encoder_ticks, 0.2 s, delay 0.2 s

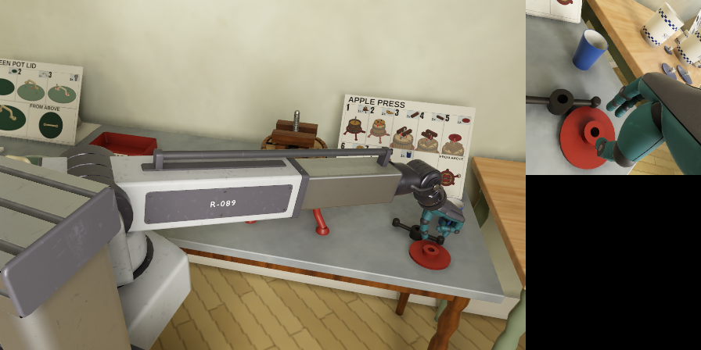R joints 46 80 211 -3 -44 6, 602 -568 80, 0 1 -100, 63 -77 0, 41, tips 15 20 122, 24 76 123, 6 76 123, -9 31 79, -18 32 70. Torso joints 635. Base. Camera -342 -429 771, 79 29 -53, 36 -93 3
2575,2963,211,2008,1550,2118,41,15,20,122,24,76,123,6,76,123,-9,31,79,-18,32,70,635,0,0,2048

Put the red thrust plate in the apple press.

2576,2957,213,2001,1558,2124,41,15,20,122,24,75,123,6,76,123,-9,31,78,-18,33,71,635,0,0,2048
